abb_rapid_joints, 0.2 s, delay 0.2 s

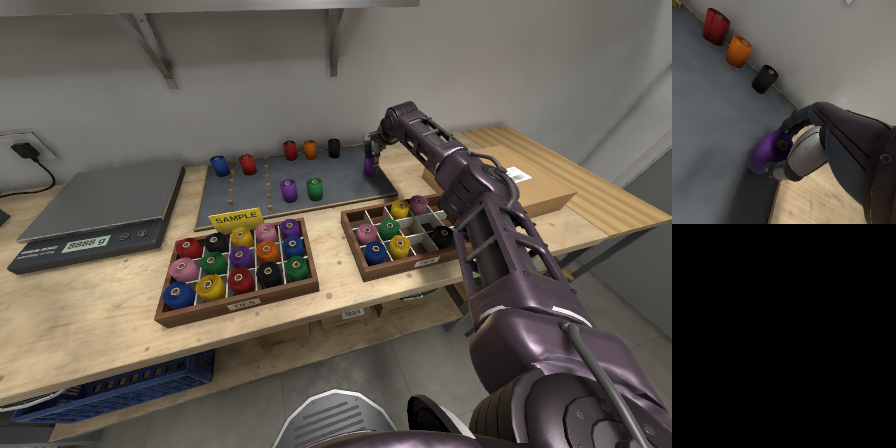R joints 83 35 -71 45 67 -55 12, 712 -305 78, 9 0 -100, 100 -5 9, 40, tips 13 12 104, 20 65 105, 5 65 105, -8 34 50, -18 33 45. Torso joints 640. Base. Camera 129 -24 460, 66 -18 -73, -27 -96 0
MoveAbsJ [82.9,35.3,-70.6,44.6,66.7,-55.1,12.5], vmax, fine, tool0;
g_MoveTo 40.3;
Set_thumb [12.8,12.2,104.3];
Set_index [19.7,65.3,105.3];
Set_middle [5.2,64.9,105.1];
Set_ring [-8.2,33.6,50.3];
Set_little [-17.6,32.8,45.1];
Set_torso [639.7];
Set_base [0.0,0.0,0.0];

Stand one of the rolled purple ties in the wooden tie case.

MoveAbsJ [86.7,42.7,-68.0,58.1,69.0,-63.7,11.3], vmax, fine, tool0;
g_MoveTo 25.4;
Set_thumb [12.9,28.2,102.3];
Set_index [18.8,57.1,104.2];
Set_middle [5.2,56.9,103.2];
Set_ring [-8.2,33.6,48.3];
Set_little [-17.6,33.8,44.1];
Set_base [-0.1,0.0,0.0];
